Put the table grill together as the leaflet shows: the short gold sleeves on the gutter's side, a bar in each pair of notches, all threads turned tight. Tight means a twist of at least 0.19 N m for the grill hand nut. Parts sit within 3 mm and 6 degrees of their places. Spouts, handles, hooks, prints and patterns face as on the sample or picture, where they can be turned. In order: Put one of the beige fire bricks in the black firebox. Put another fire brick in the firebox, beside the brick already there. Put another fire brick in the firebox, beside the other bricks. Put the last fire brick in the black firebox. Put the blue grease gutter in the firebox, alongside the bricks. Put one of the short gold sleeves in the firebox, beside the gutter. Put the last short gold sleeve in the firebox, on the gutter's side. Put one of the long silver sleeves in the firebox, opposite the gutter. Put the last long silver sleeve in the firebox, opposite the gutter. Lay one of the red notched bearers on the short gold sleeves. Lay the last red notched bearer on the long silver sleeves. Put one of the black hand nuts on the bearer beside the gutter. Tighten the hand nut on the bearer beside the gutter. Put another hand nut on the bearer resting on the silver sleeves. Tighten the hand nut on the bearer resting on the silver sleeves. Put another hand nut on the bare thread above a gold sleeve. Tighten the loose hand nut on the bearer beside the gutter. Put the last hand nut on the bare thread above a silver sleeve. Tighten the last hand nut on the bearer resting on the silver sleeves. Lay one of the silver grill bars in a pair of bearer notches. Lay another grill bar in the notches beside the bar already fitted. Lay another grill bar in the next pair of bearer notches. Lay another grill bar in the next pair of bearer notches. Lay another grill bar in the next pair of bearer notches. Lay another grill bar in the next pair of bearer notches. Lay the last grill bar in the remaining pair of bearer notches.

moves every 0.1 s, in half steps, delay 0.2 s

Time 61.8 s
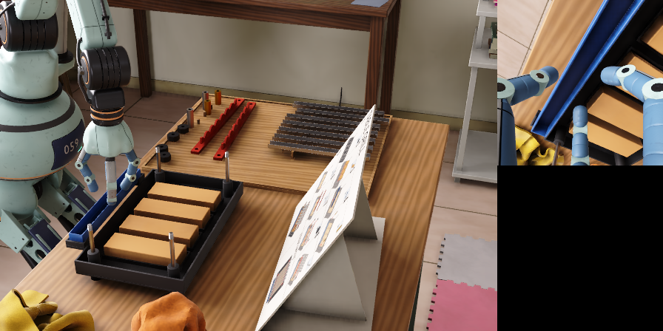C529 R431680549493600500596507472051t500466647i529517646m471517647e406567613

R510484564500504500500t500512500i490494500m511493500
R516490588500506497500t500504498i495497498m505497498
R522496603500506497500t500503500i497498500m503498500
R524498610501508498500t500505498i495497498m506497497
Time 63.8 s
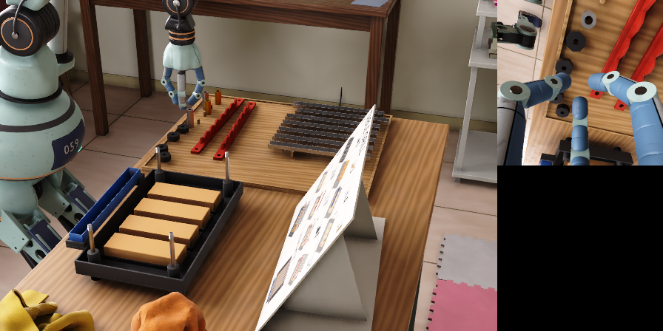C529 R461676649498600499587501450022t500481647i516509646m484510646e405549656

R536504601501506498500
R534508592501506498500
R524518566501506498500
R514526537
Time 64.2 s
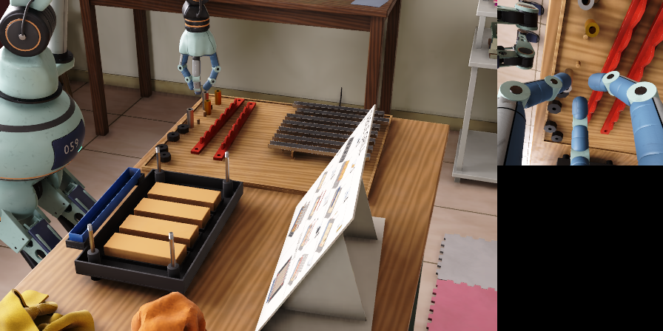C529 R469676672499600499584500445022t500481647i516509646m484510646e410551663

R506520515
hold
R500502500501500498500
hold
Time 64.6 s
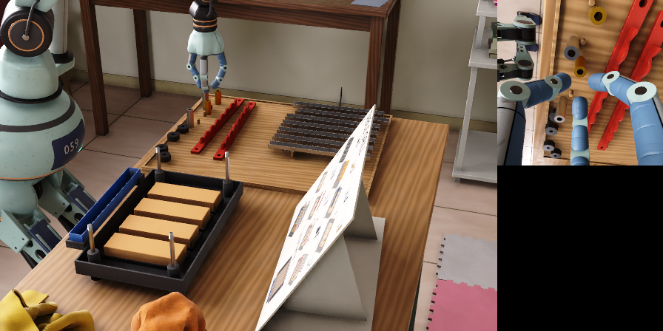C529 R472680682500600499582500443022t500481647i516509646m484510646e416554666

hold
R500516500
R498534499
R498540499
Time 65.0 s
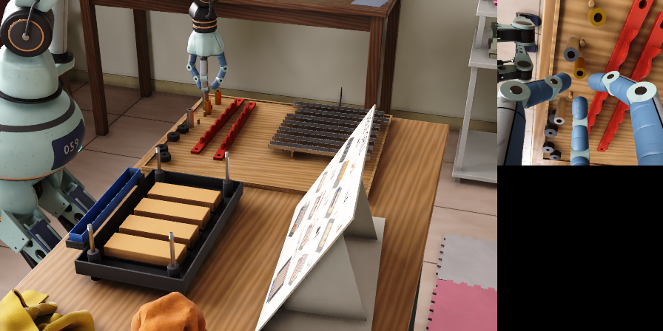C529 R472681682500600500582500443022t500481647i516509646m484510646e416554666

R501538498
R501532498
R500524500
R500512500
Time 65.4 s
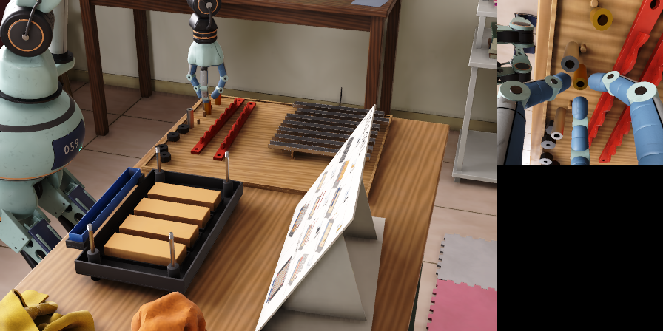C529 R472687682500600500582500443022t500481647i516509646m484510646e421557667

hold
hold
Rt500505500i496498500m504498500
hold
Rt500505500i496497500m504498500
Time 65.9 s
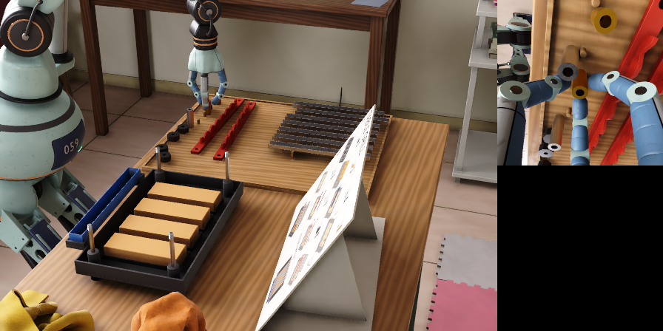C529 R472692682500600500582500443022t500481647i516509646m484510646e423559667

Rt500505500i496497500m504498500
Rt500502499i498498499m502498499
Rt500507496i491495495m508495495
R500502500t500511494i486492491m514492491
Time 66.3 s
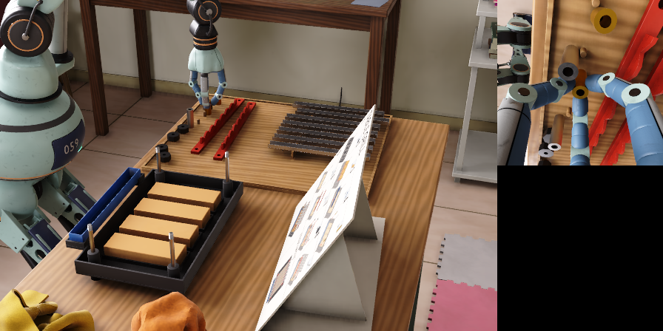C529 R472692682500600500582500443013t500486647i513508647m487508647e423559667

Rt500513493i484491490m516491490
R500498500m515492491
R500484500t500512494
R500466500
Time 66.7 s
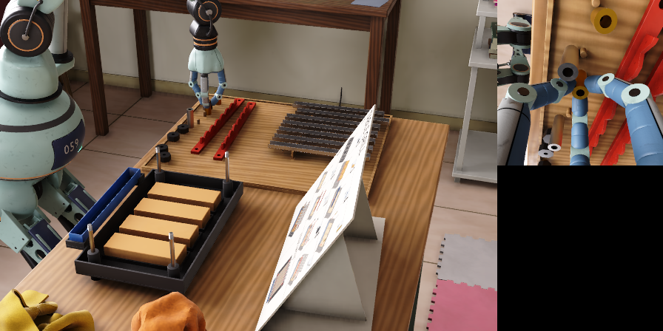C529 R472692682500600500582500443011t500487646i512507646m488507646e423559667

R500442500
R499424494
R494424472
R489434444
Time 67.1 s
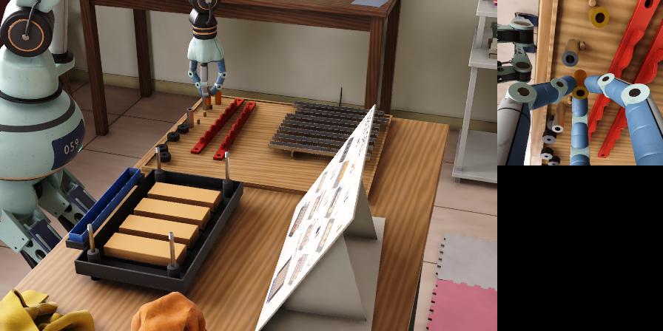C529 R472682681500600500582499443011t500487646i512507646m488507646e418556667

R482452418500502500500
R478472403
R478482397499502502500
R478484397499504502500
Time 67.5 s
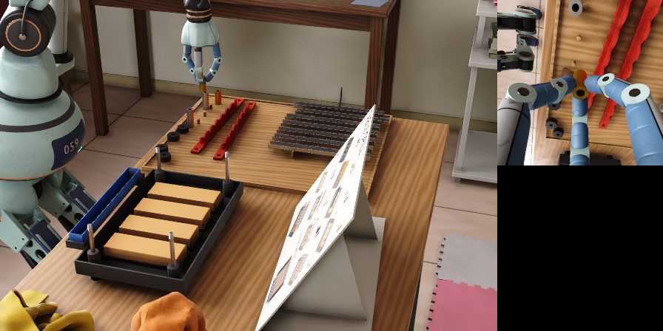C529 R469670668501600500582499442011t500487646i512507646m488507646e406549662

R479482396
R478482397499502502500
R478482394499502502500
R478484397497502500500
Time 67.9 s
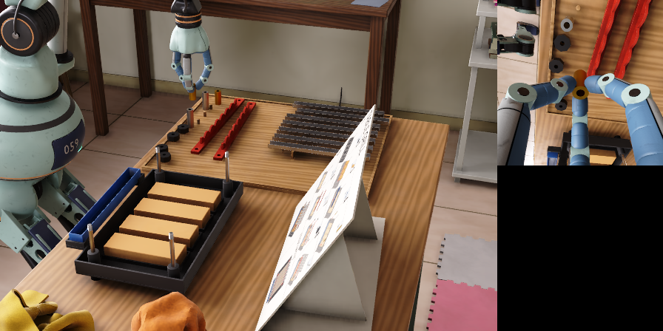C529 R464666645501600501581500441011t500487646i512507646m488507646e400547657

R478482397497504500500
R478482397
R479482393
R478484394499502502500i485490490m515493492
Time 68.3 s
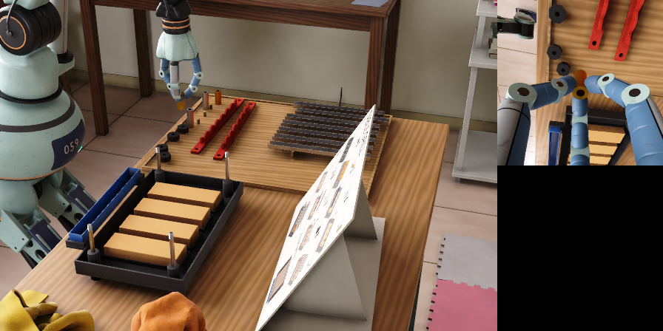C529 R459662623500600500579500439011t500487646i512507646m488507646e397547653

R478484394497504500500
R479484398
R478486400499502502500
R480492407499502502500
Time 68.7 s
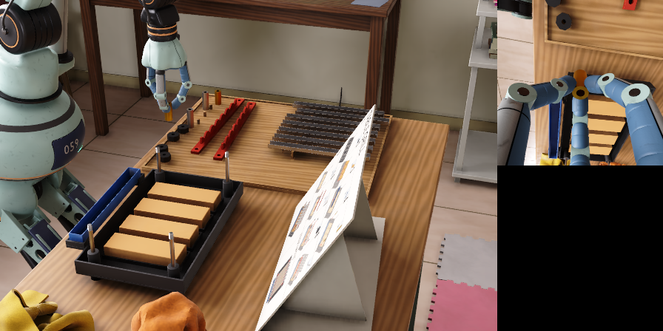C529 R455658600501600500578500438011t500487646i512507646m488507646e399548648

R486508437
R492520465
R497516487
R500506497
